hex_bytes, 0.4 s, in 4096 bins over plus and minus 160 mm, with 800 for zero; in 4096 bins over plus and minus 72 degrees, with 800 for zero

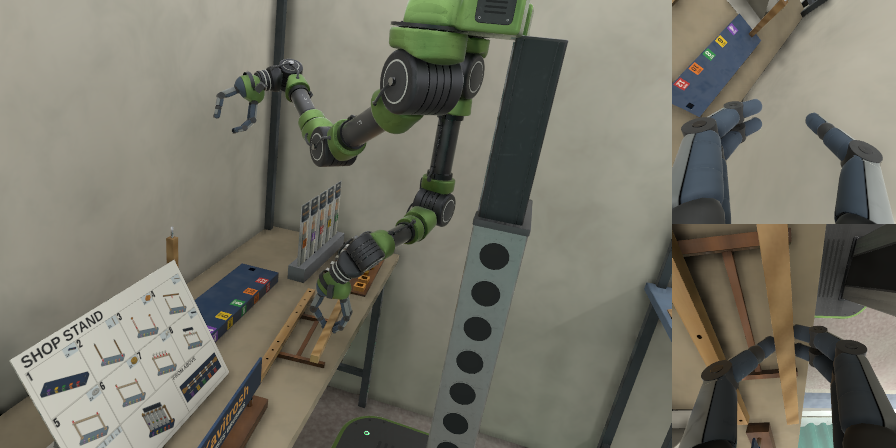R 58 730 1166, 1 100 0, 97 -1 -24, 14, tips 0 -15 144, 12 16 146, -12 16 146. L -278 272 1443, -45 76 -47, -79 -58 -20, 48, tips 0 33 146, 12 -32 146, -12 -32 147. Base. Camera 794, 4 36 93, 99 -10 0

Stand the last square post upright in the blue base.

86A73278E77074F8F0FF48008008008008008008008008008008008008008008009E1800800800800800800800800800800800800
